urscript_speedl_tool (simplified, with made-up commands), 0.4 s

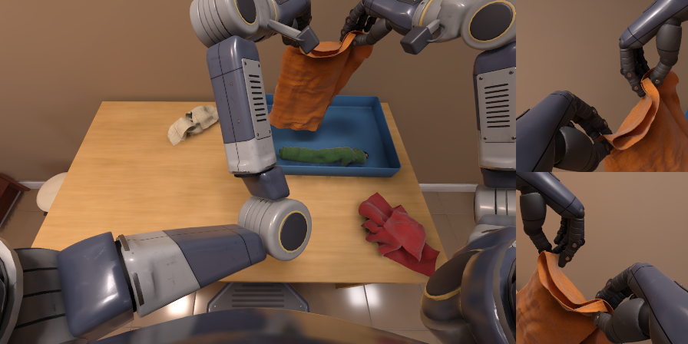R 194 278 480, -27 87 42, -47 -50 73, 0, tips 17 46 122, 22 57 126, 4 54 125, -12 50 122, -27 52 109. L 82 277 479, 27 87 41, -48 50 -72, 0, tips 16 -44 122, 21 -57 125, 4 -57 125, -12 -52 122, -27 -54 109. Base. Head 0 60. Camera 1522, 0 87 50, 100 0 0

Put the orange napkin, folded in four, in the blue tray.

right: speedl(in_tool([-0.010, -0.053, 0.052, 0.03, 0.00, 0.00]), a=5)
right: rq_move(255)
right: set_thumb([0.000, 0.000, 0.000])
right: set_index([0.000, 0.000, 0.000])
right: set_middle([0.000, 0.000, 0.000])
right: set_ring([0.000, 0.000, 0.000])
right: set_little([0.000, 0.000, 0.000])
left: speedl(in_tool([0.021, 0.035, 0.066, -0.05, -0.01, -0.02]), a=5)
left: rq_move(255)
left: set_thumb([0.000, 0.000, 0.000])
left: set_index([0.000, 0.000, 0.000])
left: set_middle([0.000, 0.000, 0.000])
left: set_ring([0.000, 0.000, 0.000])
left: set_little([0.000, 0.000, 0.000])
set_base([0.000, 0.000, 0.000])
set_head([0.00, 0.00])
